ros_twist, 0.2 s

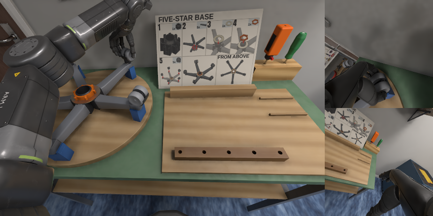R 327 -361 254, 1 0 -100, 100 0 1, 96, tips 15 -12 123, 21 106 124, 4 106 125, -13 107 122, -28 104 102. L 662 416 138, 1 -4 -100, -31 -95 3, 45, tips 15 -17 124, 20 -77 125, 4 -77 125, -13 -77 122, -28 -73 109. Base. Head 22 39. Camera 159 31 433, 60 29 -74, 37 -93 -7

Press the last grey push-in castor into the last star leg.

right_twist: {linear: {x: -0.002, y: -0.003, z: 0.000}, angular: {x: 0.00, y: 0.00, z: 0.00}}
right_gripper: {position: 0.096}
right_thumb: {thumb_x: 0.000, thumb_y: 0.000, thumb_z: 0.000}
right_index: {index_x: 0.000, index_y: 0.000, index_z: 0.000}
right_middle: {middle_x: 0.000, middle_y: 0.000, middle_z: 0.000}
right_ring: {ring_x: 0.000, ring_y: 0.000, ring_z: 0.000}
right_little: {little_x: 0.000, little_y: 0.000, little_z: 0.000}
left_twist: {linear: {x: 0.001, y: -0.002, z: -0.032}, angular: {x: 0.00, y: 0.00, z: 0.00}}
left_gripper: {position: 0.030}
left_thumb: {thumb_x: 0.000, thumb_y: 0.000, thumb_z: 0.000}
left_index: {index_x: 0.000, index_y: 0.000, index_z: 0.000}
left_middle: {middle_x: 0.000, middle_y: 0.000, middle_z: 0.000}
left_ring: {ring_x: 0.000, ring_y: 0.000, ring_z: 0.000}
left_little: {little_x: 0.000, little_y: 0.000, little_z: 0.000}
cmd_vel: {linear: {x: 0.000, y: 0.000}, angular: {z: 0.00}}
head: {pan: 0.00, tilt: 0.00}
